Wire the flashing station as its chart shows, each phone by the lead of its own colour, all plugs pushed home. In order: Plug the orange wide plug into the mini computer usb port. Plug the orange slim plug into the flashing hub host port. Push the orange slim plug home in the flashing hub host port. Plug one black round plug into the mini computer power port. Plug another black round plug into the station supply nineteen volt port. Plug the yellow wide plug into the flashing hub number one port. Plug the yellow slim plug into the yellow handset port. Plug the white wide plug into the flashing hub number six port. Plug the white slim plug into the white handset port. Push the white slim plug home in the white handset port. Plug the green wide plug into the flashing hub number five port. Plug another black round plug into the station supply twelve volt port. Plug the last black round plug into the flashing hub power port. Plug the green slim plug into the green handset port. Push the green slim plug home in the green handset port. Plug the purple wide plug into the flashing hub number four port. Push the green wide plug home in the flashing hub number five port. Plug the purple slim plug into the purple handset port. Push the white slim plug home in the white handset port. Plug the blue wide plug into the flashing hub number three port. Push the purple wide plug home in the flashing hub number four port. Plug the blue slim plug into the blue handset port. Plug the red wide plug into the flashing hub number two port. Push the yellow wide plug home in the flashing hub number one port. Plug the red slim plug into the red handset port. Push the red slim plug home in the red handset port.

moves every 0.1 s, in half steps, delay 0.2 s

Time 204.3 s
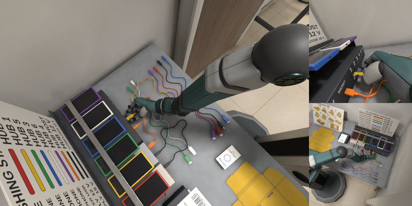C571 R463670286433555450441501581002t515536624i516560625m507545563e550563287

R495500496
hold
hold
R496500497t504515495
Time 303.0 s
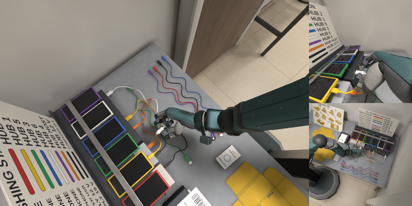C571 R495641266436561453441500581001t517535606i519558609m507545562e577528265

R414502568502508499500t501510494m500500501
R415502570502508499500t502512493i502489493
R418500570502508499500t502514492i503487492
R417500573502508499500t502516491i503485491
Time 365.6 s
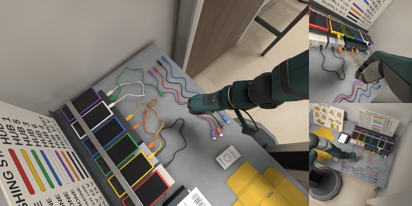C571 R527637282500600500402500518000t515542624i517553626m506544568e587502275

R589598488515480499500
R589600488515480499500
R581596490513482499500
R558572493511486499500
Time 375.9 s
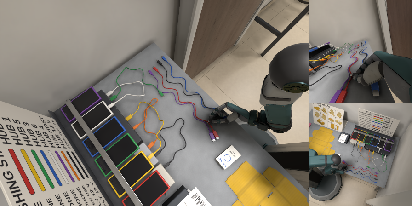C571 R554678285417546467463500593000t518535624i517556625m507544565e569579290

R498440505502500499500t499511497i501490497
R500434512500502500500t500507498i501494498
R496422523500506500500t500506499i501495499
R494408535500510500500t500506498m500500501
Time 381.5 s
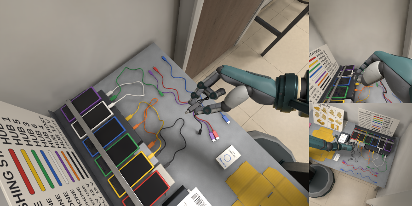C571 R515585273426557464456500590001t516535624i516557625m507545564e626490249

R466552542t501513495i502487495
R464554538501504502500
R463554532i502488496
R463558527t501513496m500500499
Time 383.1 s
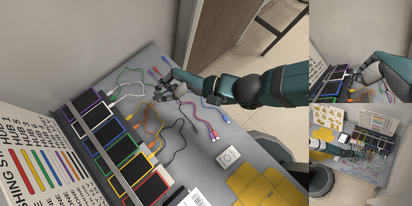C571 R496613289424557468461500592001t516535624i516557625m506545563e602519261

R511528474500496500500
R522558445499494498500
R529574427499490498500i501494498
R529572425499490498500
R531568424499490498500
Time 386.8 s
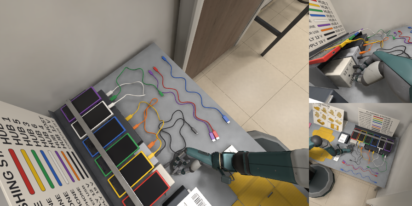C571 R512671234430546445441506580001t516535624i516557625m507545565e586562240

hold
R498502496500500504500
R494502494501498506500
R494502494
R495500496499500503500
R496500497
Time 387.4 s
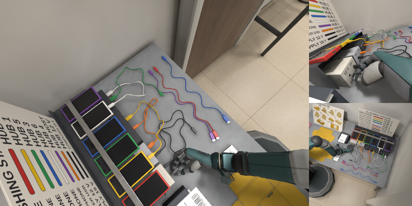C571 R512671234430545445440505580001t516535624i516557625m507545565e586563240

R496500497
hold
hold
Rt502508498i501493498
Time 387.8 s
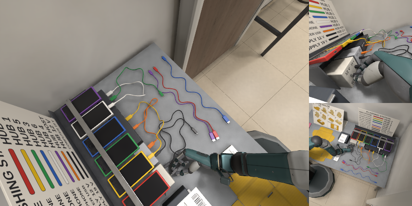C571 R511671233429544444440504580001t516535624i516557625m507545565e586564239

Rt502509497i501492497m500500499
Rt502510497i501491497
Rt502511496i502489496
Rt501510497i501491497m500500499
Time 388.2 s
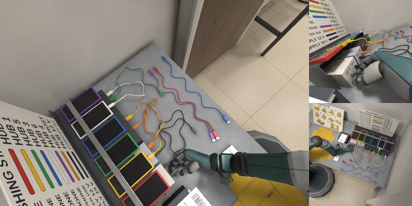C571 R511671233429544444440504580001t516535624i516557625m507545565e586564239

Rt502511497i502489497
Rt501509498i501491497
Rt501505499i501494498
Rt501508498i501492497
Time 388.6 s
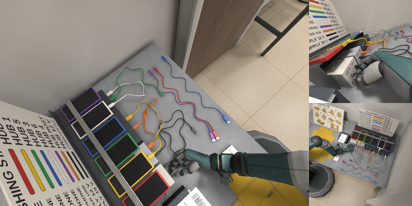C571 R510671233429544444440504580000t516536624i516557625m507545563e586564239

Rt502511496i502490496
Rt502513496i502488496
R498500496t502515495i502487495
R497500495500498500500t502512496i502488496
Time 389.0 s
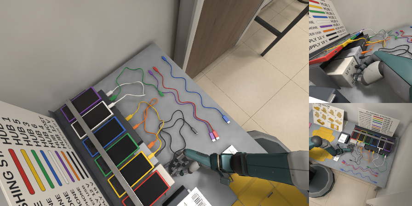C571 R511671233429544444440504580001t516535624i516557625m507545563e586564239

R496500493t502514496i503486495
Rt502515495i503485494
hold
Ri502484494
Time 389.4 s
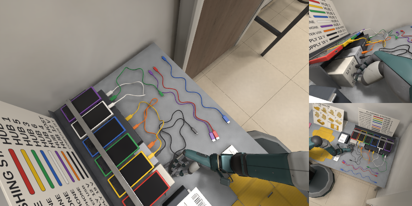C571 R510671232430544444439504579000t516536624i516557625m507545563e586564239

hold
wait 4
Rt503522491i504476489
Rt504527487i505471485
R494500494t504529487i505470485
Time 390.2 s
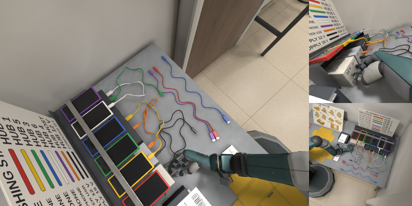C571 R510671232430544444439504579000t516537624i517557625m507545563e586564239

hold
R493498492t504528487
R492500490500498500500
R489500488
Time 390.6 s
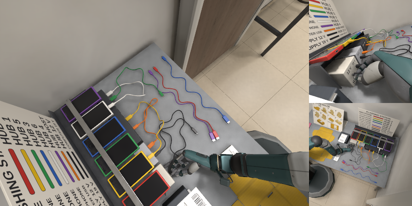C571 R510671232430544444439504579000t516537624i517557625m507545563e586564239

R489500488
R488500486
R488500486501498502500
R485500485
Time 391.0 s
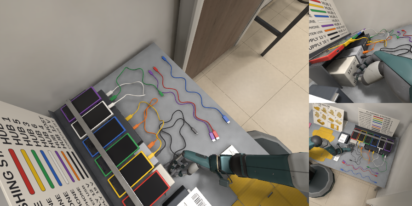C571 R510671231430544444439504579000t515538623i517557626m507545563e586564238

R486502487500498500500
R489502488
Rt504528487
hold
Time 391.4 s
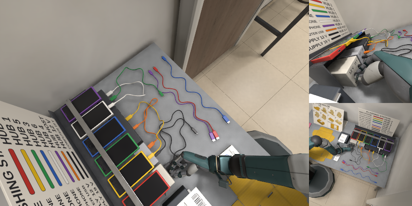C571 R509671230430544443438504579000t515539623i517558626m507545563e586564238

hold
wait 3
R486502487
R485502485
hold
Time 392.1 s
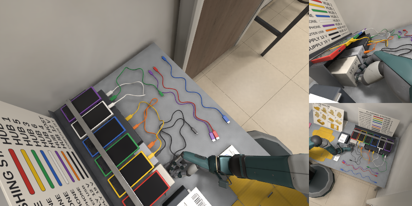C571 R509671230430544443438504579000t514539623i517558626m507545563e586564238

hold
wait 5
R491502491
R494502494
R496500497
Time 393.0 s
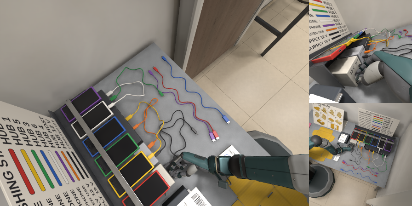C571 R508671230430544443438504578000t513539623i516558626m507545563e586564237

R498500501500500500500
R498500501
Ri505469484
Rt504521491i504476489m499500502
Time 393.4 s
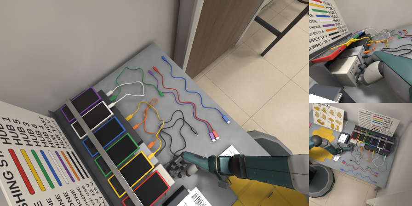C571 R509671230430544443438504579000t514539623i517558626m507545563e586564238

R496500500t502506498i500492496m499499507
Rt501495500i499503499m500499506
Rt502494501i500505500m500499508
R497500499t502495501m500500506
R499500498t502496501m500500507
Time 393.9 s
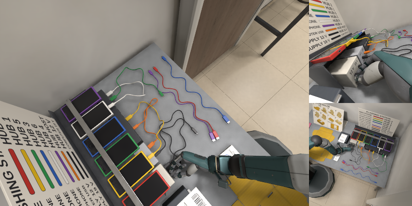C571 R508670231430544443439504579000t513536624i516558625m506544568e586564238

Rt500499500
hold
Rt500501500m499501503
Rt500501500i500499500
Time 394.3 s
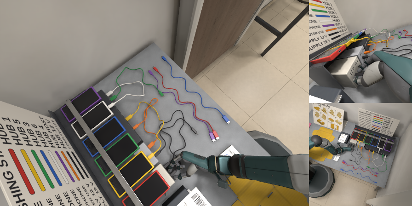C571 R508670230430544443438504579006t515531625i516562626m507543574e586564238

R501498502
R505488504500500500500m500502501
R511476508t500497500i499503500
R519460514500502500500i499503500
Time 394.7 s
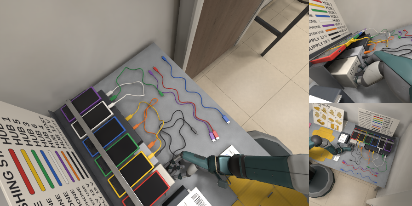C571 R508670231430544443439504579005t515532624i516562626m506543576e586564238

R525450521504502500500m500500498
R527448520520496498500t500499500
R522452515536488494500
R515462506548482492500m500499499
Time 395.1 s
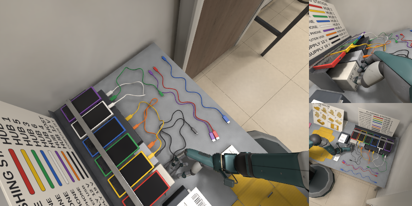C571 R512663234429545445440503580010t515529624i515564626m506545576e586556240

R510470501552478492500
R508474498555474492500
R508476498556474490500
R508476498556472490500
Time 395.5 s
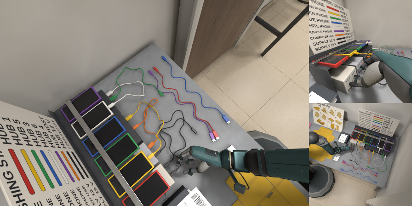C571 R516656236438563454431483570010t515529624i515564626m506544575e588544241

R508476498554472491500
R508478498552472492500
R507478496552470492500
R509478495554470491500
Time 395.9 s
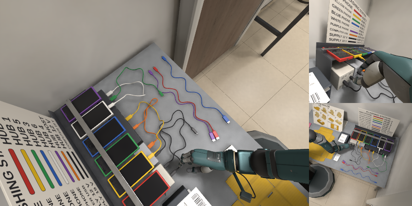C571 R518652237450582472418465545010t515529624i515564626m506544575e590535240

R508478498552468492500
R510480497552468492500
R510482497552468492500
R510482497551466493500
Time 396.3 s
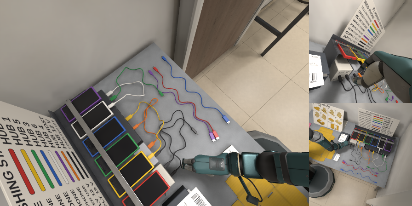C571 R520647237458591496410459512010t515529624i515564626m506544575e593527239

R510482497551466493500
R510482497551466493500
R511484499551466493500
R513484499552464494500
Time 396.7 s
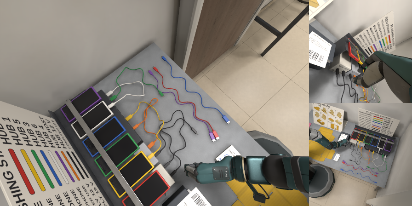C571 R522644238461590520409466476010t515529624i515564626m506544575e596521237

R513484499550464495500
R512484500549464494500
R512486500545468494500
R507490501528480496500
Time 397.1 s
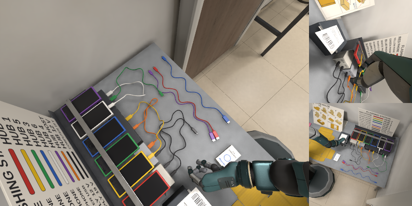C571 R524640238457580541418485445010t515529624i515564626m506544575e598517236

R503498501511492499500
hold
R500500500
B501500500
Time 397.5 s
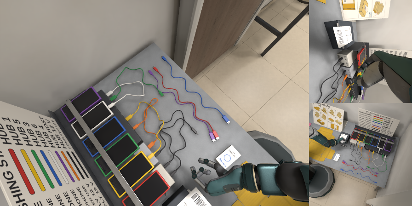C571 R525638239452572550428500431010t515529624i515564626m506544575e600515235

B510500500
B525500500
B541500500
B552500500
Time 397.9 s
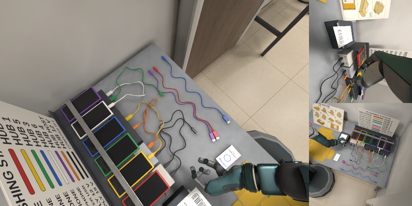C571 R525638239452572551428500431010t515529624i515564626m506544575e599515236

B557500499
B556500499
B548500500
B536500500
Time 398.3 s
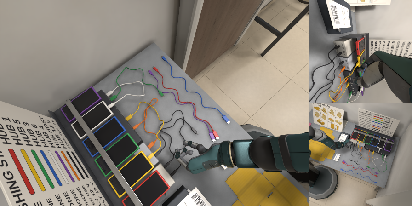C571 R514638252452572550428500431010t515529624i515564626m506544575e587515251

B521500500
hold
hold
hold
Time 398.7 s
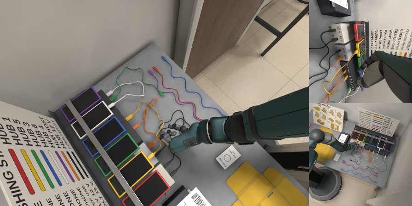C571 R502638267452572550427500431010t515529624i515564626m506544575e576515262

hold
R502504504497502499500
R523522508484514493500
R544542517470528487500
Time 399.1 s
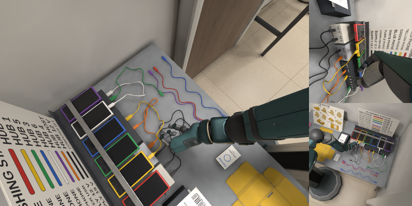C571 R502638266452572550427500431010t515529624i515564626m506544575e576515262

R555552525461538483500
R556550526461540483500
R555536525464540484500
R556528524464542484500
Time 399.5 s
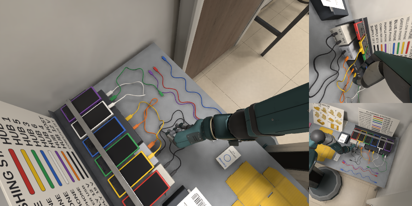C571 R508644268463581545419496441010t515529624i515564626m506544575e575516265

R555534525465544485500
R556550526465544485500
R554572527467546486500
R550582525470542487500
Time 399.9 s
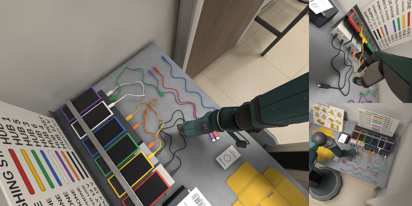C571 R522653273486595527404494473010t515529624i515564626m506544575e575518269

R532558517482528492500
R513524507
hold
hold
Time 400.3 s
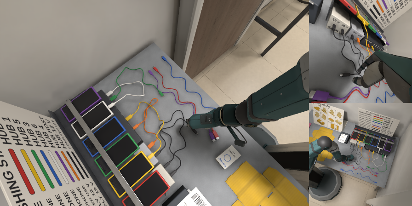C571 R532667277500600509400500502010t515529624i515564626m506544575e570527274

R499498503
hold
hold
hold
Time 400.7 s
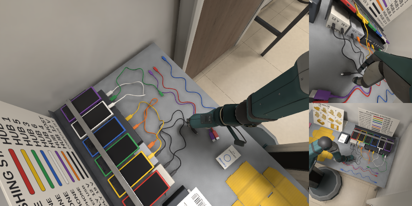C571 R532668277500600509400500502010t515529624i515564626m506544575e570527274

R502504495512484505500
R503508489523468508500
R506510485529462511500
R504508486530462513500
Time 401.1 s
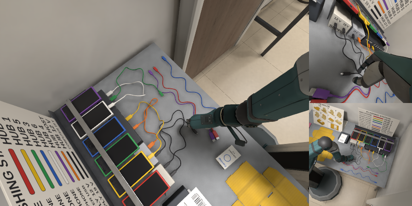C571 R532668277498599511400499499010t515529624i515564626m506544575e570528274

R504510486532462512500
R505510488532462512500
R507512487533464514500
R507512487533466514500
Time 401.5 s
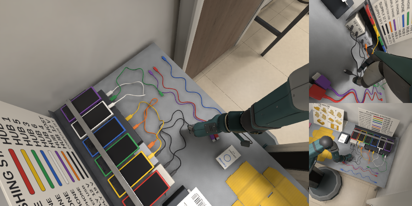C571 R532670275485594530405494471010t515529624i515564626m506544575e568532271

R507512487533466514500
R505512488535468513500
R503514489530472513500
R503516494522480511500
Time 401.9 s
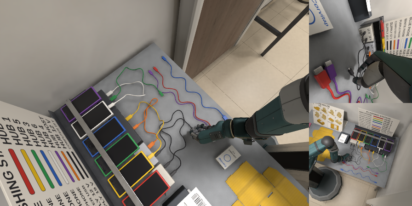C571 R533672273465581547417496444010t515529624i515564626m506544575e566539268

R503518496512490505500
R502516499
R500516500
R500516500t500505500i501495500
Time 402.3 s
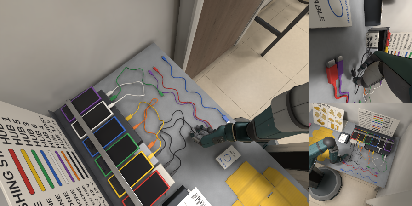C571 R533675272454572552425500434010t515529624i515564626m506544575e564546266

R502510499500500500500
Rt500505500i501494500
R500502500t500505500i501493500
Rt500505500i501493500
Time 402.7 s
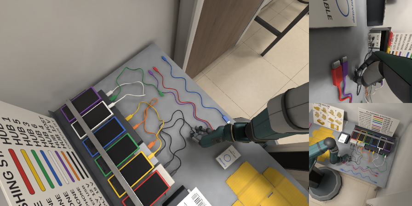C571 R533677272454572552425500434005t515533625i516562626m506544574e563549266

Rt500505500i501491499
Rt500501499
Rt501505498i502490497m500500498
Rt501506497i502490496m500500497
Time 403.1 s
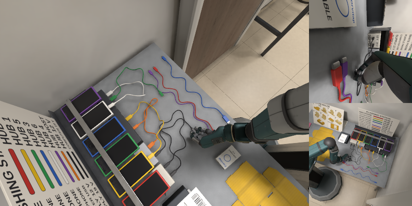C571 R533677271454572552425500434000t515536625i515559627m506544574e563549266

Rt501508498i502489497m500500497
Rm500500497
Rm500500497
Rm500500497
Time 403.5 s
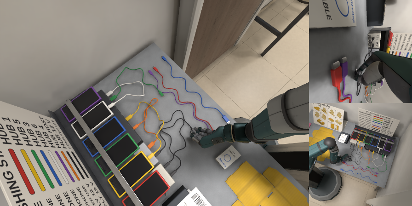C571 R533677271454572552425500434000t515536624i516558627m506544571e563549266

R501502502498502496500
R496500502484512488500t500506498i501491497m500500497
R494496501472524479500m500500498
R492496502463532475500t500505499i501492498m500500499
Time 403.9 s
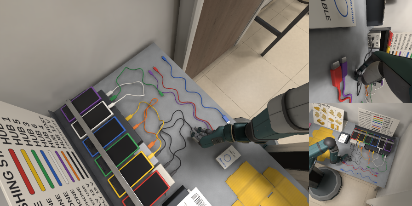C571 R533677271454572552424500434000t515536625i516558627m506544568e564549266

R491496500464536476500i501493498m500500501
R489496501463538479500t501505499i501494498
R489496501465540483500m500500502
R490498503465542487500
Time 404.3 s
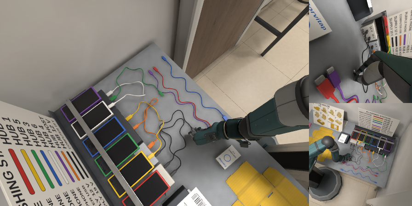C571 R532676271479590539411499454001t514534625i516556627m506544567e565540267

R490498503466542491500
R490498503467544493500m500500501
R489498506468544495500
R490500508468546499500t502506498i501496499
